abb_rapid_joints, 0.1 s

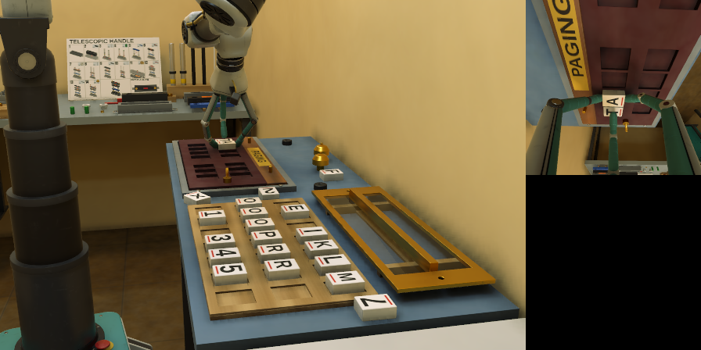R joints 60 38 -99 120 52 -56 -53, 423 46 35, 6 40 -91, -80 57 20, 39, tips 0 -29 199, 24 16 200, -18 10 198. Torso joints 460. Base. Camera 25 -1263 360, 34 90 -29, 94 -35 0
MoveAbsJ [60.0,37.6,-99.3,120.1,51.7,-55.6,-53.1], vmax, fine, tool0;
g_MoveTo 39.1;
Set_thumb [0.0,-28.8,199.3];
Set_index [23.9,15.6,199.6];
Set_middle [-17.7,10.3,197.9];
Set_torso [459.6];
Set_base [0.0,0.0,0.0];

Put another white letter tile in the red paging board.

MoveAbsJ [60.1,37.6,-99.4,120.1,51.9,-55.8,-53.1], vmax, fine, tool0;
g_MoveTo 24.4;
Set_thumb [0.0,-23.5,198.3];
Set_index [18.6,8.0,198.2];
Set_middle [-17.1,10.3,198.2];
Set_base [0.0,-0.1,0.0];
